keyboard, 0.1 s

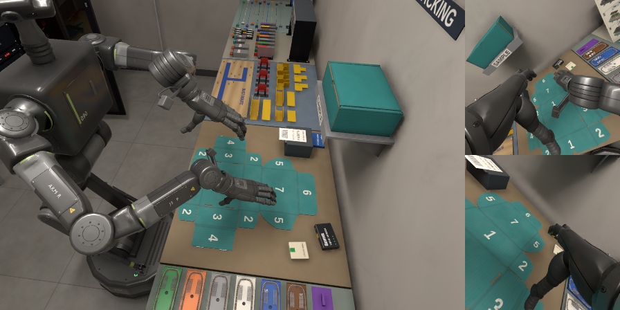R 65 770 522, 13 99 2, 98 -13 13, 96, tips 15 -36 106, 21 130 107, 4 130 108, -13 131 104, -31 124 85. L -44 539 582, 0 100 0, -99 0 13, 96, tips 15 36 106, 21 -130 107, 4 -131 108, -13 -131 105, -31 -125 83. Base. Camera 1733, 2 72 69, 100 -2 0

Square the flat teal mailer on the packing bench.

R> d1 w1
